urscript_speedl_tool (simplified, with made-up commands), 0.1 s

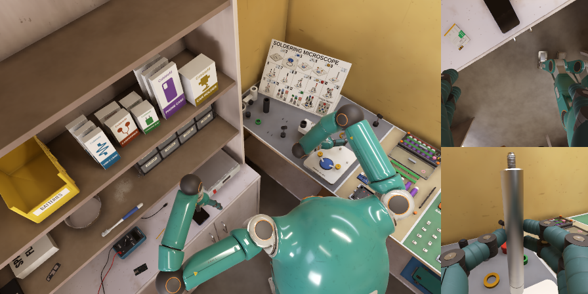R 458 1183 820, 92 2 39, 39 0 -92, 15, tips 0 -16 144, 12 16 144, -12 16 146. L -178 1145 451, 0 100 0, 98 0 19, 126, tips 0 75 145, 12 -74 147, -12 -74 147. Base. Camera 1350, -8 84 54, 100 9 0

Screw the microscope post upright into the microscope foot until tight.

right: speedl(in_tool([-0.080, 0.002, 0.001, 0.00, 0.00, 0.00]), a=5)
right: rq_move(254)
right: set_thumb([0.000, 0.000, 0.000])
right: set_index([0.000, 0.000, 0.000])
right: set_middle([0.000, 0.000, 0.000])
left: speedl(in_tool([0.000, 0.000, 0.000, 0.00, 0.00, 0.00]), a=5)
left: rq_move(0)
left: set_thumb([0.000, 0.000, 0.000])
left: set_index([0.000, 0.000, 0.000])
left: set_middle([0.000, 0.000, 0.000])
set_base([0.000, 0.000, 0.00])
